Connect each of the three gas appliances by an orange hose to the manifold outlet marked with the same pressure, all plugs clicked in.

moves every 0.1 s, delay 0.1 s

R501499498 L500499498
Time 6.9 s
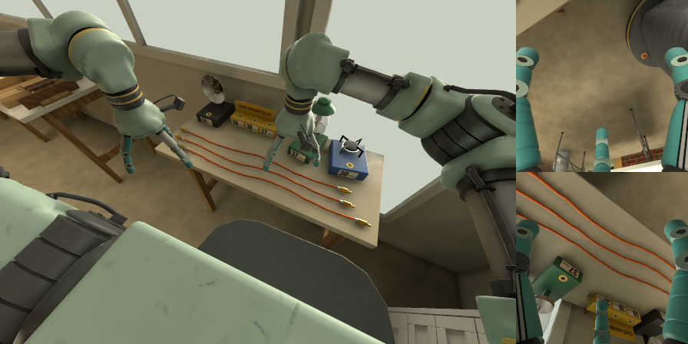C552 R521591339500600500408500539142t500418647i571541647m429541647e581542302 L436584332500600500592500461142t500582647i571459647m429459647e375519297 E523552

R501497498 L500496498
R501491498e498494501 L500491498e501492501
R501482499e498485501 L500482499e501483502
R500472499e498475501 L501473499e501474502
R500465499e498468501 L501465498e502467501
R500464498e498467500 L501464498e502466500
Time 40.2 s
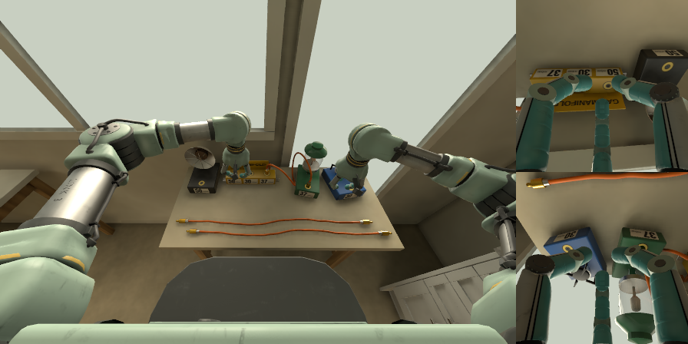C548 R578626351514598516419502558027t500478647i518511646m482511646e622569294 L477626364489598515414498449027t500521646i519489646m481489646e421560324 E500548

R518511480488487481500 L461511470489512520500
R518514480488487481500 L460514470489512520500
R519517481488486481500 L459517471490512520500
R519520481488486481500 L459520470490512520500
R520523481488486481500 L458524471490511519500
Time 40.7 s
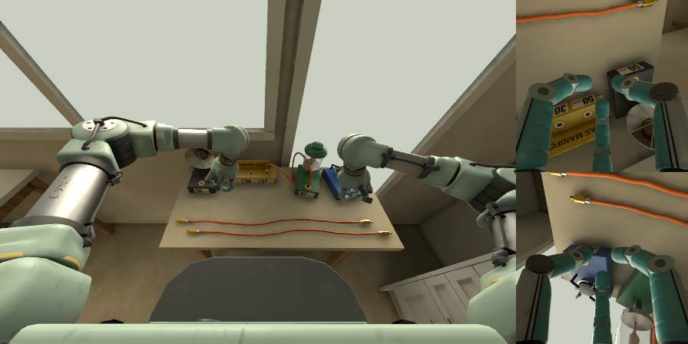C548 R586631343536593505414531540027t500478647i518511646m482511646e620568297 L461631352465594505411469465027t500521646i519489646m481489646e419557323 E500548

R520526482488486481500 L458527471490511519500
R520530483489486481500 L457531472490511519500
R519534484489486481500 L458534473489512520500
R519538485489486481500 L459538475490512520500
R518542487489487482500 L461542478490512519500
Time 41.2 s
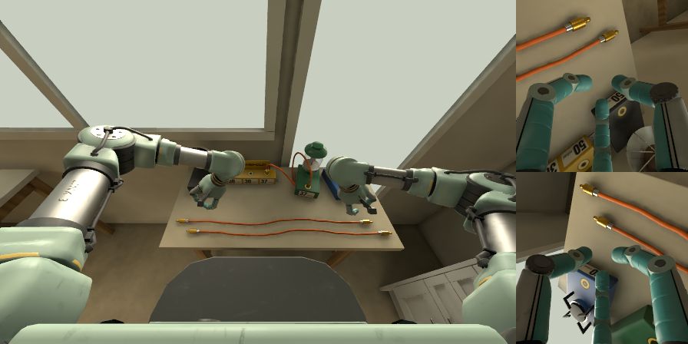C548 R595642337558582500420557518027t500478647i518511646m482511646e617572299 L445642342443582500419444485027t500521646i519489646m481489646e418561323 E500548

R517544490490489485500 L465544482492510516500
R514545493492491488500e484538497 L471545487493508512500e503542491
R510540497 L479541492496505508500e502540490
R505534499 L486535496
R503522500 L492523498
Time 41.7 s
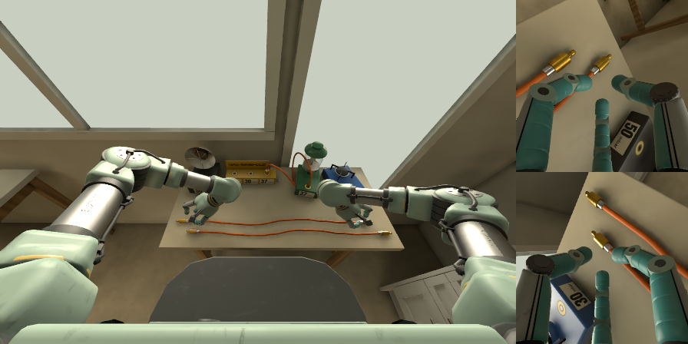C548 R601660334571570500430571500027t500478647i518511646m482511646e611587298 L432660336428570500430428500027t500521646i519489646m481489646e420577320 E500548

R501511500500499499500
hold
R499500499
hold
hold
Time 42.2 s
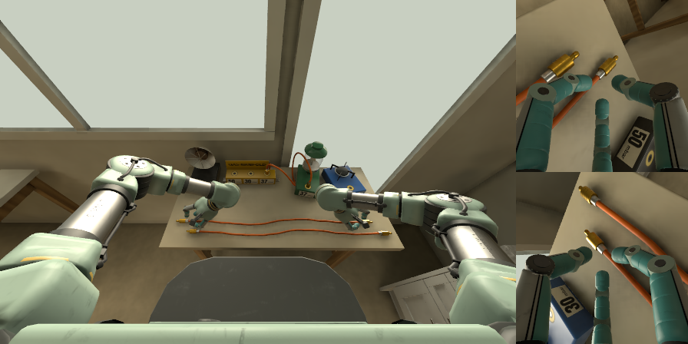C548 R602664335572570500430572500027t500478647i518511646m482511646e610589298 L431664336428570500430428500027t500521646i519489646m481489646e420580319 E500548

R506504502500502501500 L493505500500500499500
R512510505500503502500 L487511500
R515515505 L484517500500500498500
R512516503501502501500 L487517499
R507512500 L492512499
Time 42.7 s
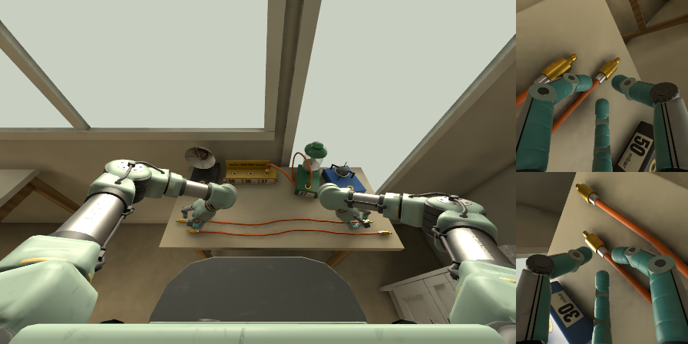C548 R605667336571571498429571501027t500478647i518511646m482511646e610590297 L428667336429570500430429500027t500521646i519489646m481489646e417582318 E500548

hold
L498502499
hold
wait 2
R500500499t500504500i497498500m503498500 L500500498t500496500i497502500m503501500
R500501498t500505500 L500501497m504502500
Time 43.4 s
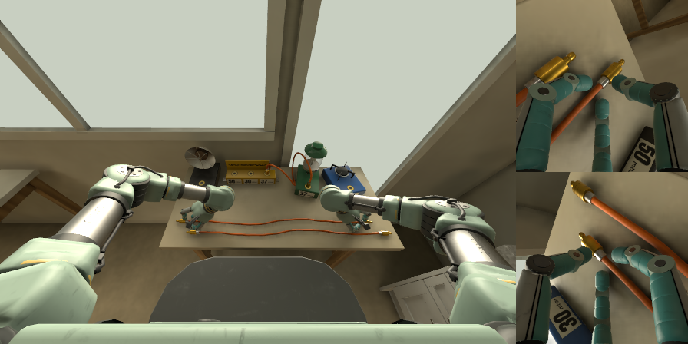C548 R606670336571571498429571502027t500478647i518511646m482511646e610592296 L427670337429571500429429500027t500521646i518489646m481489646e416585316 E500548

R500502498t500505500i497498500m503498500 L500502497t500496500i497502500
R499502498t500505500i496498501m504498501 L500502498t500496500i496502500m504502500
R499502498t500505500i497498501m503498501 L500502499t500496500i497502500m504502500
R500502499t500505500i496499501m504499501 L500502499t500496500i497502500m504502500
R500502499t500505500i495499500m505498500 Lt500496500i496502500m504502500
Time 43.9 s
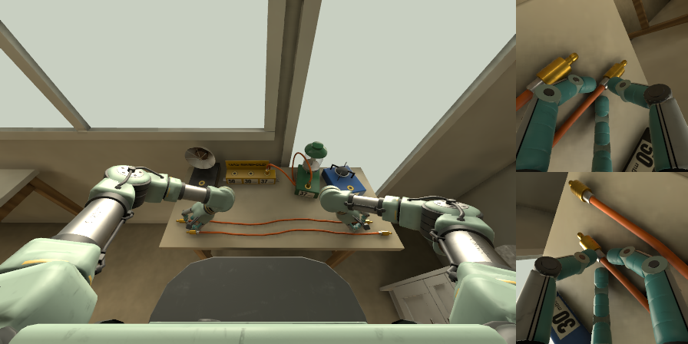C548 R606671336571571499429571503014t500486647i514507647m486507647e610593296 L427671336429571500429429500016t500515646i514492646m486492646e417586316 E500548

Rt500501500i495499500m505499500 Lt500496500m504502500
Ri495499500m505499500 Lt500496500i497501500
Rt500500499i494499500m506498500 Lt500501500i496501500m504502500
Ri498501499m506498499 L499500499m505502500
R501500498t500503499i496501499m504500499 Li495502500
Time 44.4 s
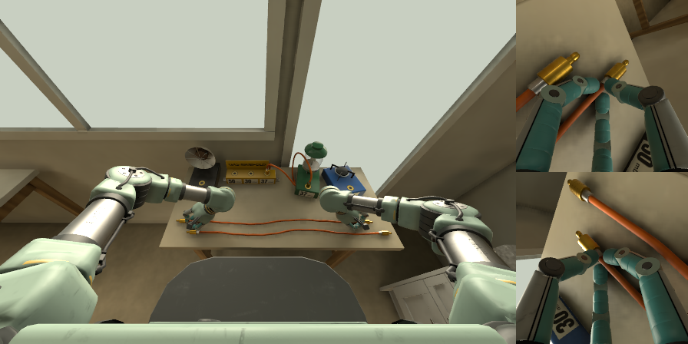C547 R606671337571571499429571502008t500486647i511504647m489504648e609593296 L427671336430571500429430500009t500512647i511495647m489495647e417586316 E500548

R501497498t500508497i489497495m510497495 L499497499i494502500m502500500
R501493497 L499493499t500499500i497499499m503500499
R500487498i489497495 L499487499t500494498i492502496m509503496
R499481499 L500481499t500492496i489504493m513505493
R497474499t500504498m510496495 L501473499t500492496i488506493m513506493
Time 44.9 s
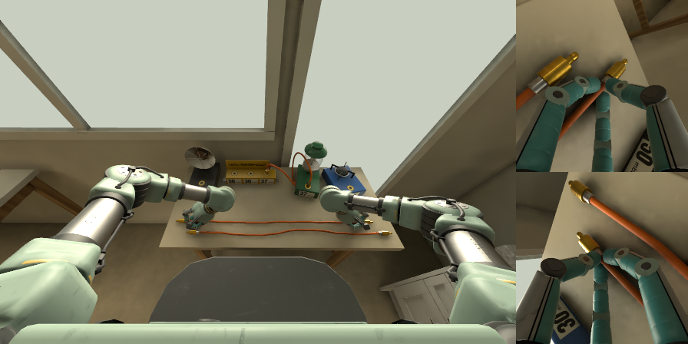C548 R606669336571571498429571502004t500492645i511504648m490503648e610591296 L427669336430571500429430500006t500511646i511496648m490496648e416584316 E500548

R496468499t500504498i488496494m511496494 L502468499t500498501i497499499m502500499
R496465499t500504498i487495493m512495493 L502466498
R496467499t500505498i486495493m513495493 L503468498t500499502
R497476499t500506497i485494492m514494492 L502476498t500497501i497500499m503500499
Ri484494491m515494491 Lt500496501
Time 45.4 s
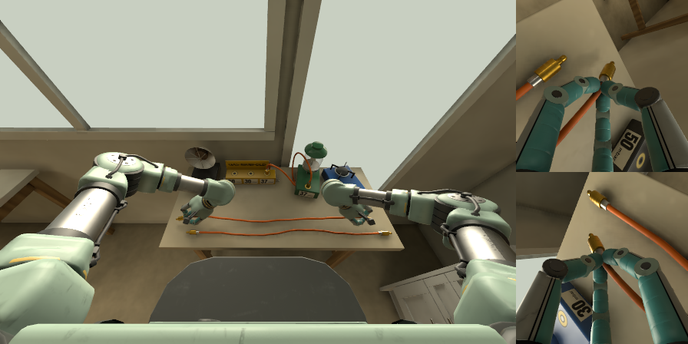C548 R605659336571571499429571502003t500493645i510503647m491503647e613586297 L428659336430571500429430500004t500507646i511495648m490495648e415576319 E500548

R499493499t500507496i483493490m516493490 Lt500495500
Rt500508496i482493490m517493490 Lt500495500
Rt500509495i481492489m518492489 Lt500493496i489506494m512506494
Rt500510495i480491488m519491488 Lt500488492i481511488m520511488
Rt500510494i480491487m520491487 Lt500484489i475514484m525515483
